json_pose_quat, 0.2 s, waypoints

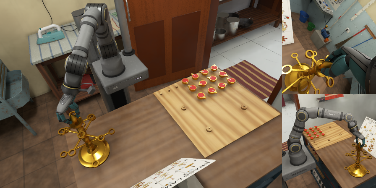R 473 -287 281, 0 2 -100, 26 -96 -2, 21, tips 14 20 104, 18 54 106, 4 54 105. Base. Camera 1013 -185 830, -66 24 -71, 44 89 -12
{"arm": {"position": [0.473, -0.287, 0.281], "rotation": [0.010, -0.991, -0.132, 0.000], "gripper": 0.021, "thumb": [0.014, 0.020, 0.104], "index": [0.018, 0.054, 0.106], "middle": [0.004, 0.054, 0.105]}, "base": [0.000, 0.000, 0.000]}

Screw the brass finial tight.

{"arm": {"position": [0.472, -0.288, 0.281], "rotation": [0.001, -0.981, 0.193, -0.002], "gripper": 0.007, "thumb": [0.015, 0.033, 0.101], "index": [0.017, 0.043, 0.102], "middle": [0.004, 0.050, 0.103]}}
